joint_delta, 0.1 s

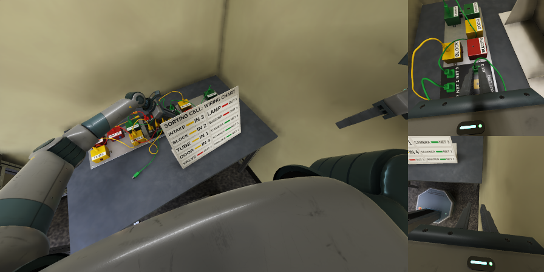R joints 106 127 -82 135 -83 97 4, 226 -583 1147, 25 2 -97, 8 -100 0, 28. L joints 59 20 -75 70 -96 53 -39, 702 -30 867, 12 -60 -79, -98 -19 0, 13. Torso joints 815. Base. Head -19 58. Camera 114 -24 1525, 50 -17 -85, -33 -95 0

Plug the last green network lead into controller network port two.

R500498502499501501501500 L505499494504491506513515 B500500500
